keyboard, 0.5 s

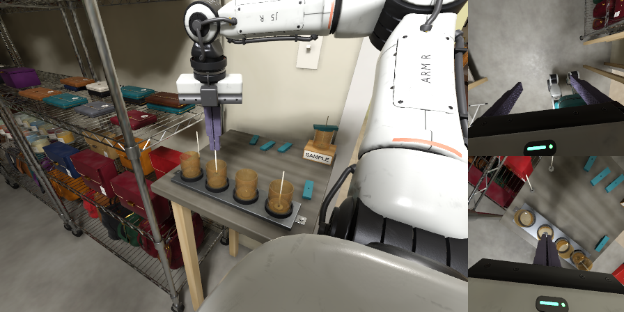R -47 245 463, 0 99 14, 100 0 -1, 1. L -378 57 -100, 0 100 0, 49 0 87, 128. Base. Head -61 31. Camera 387, 0 52 86, 100 0 0

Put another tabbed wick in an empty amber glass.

R> f28 s1 x1
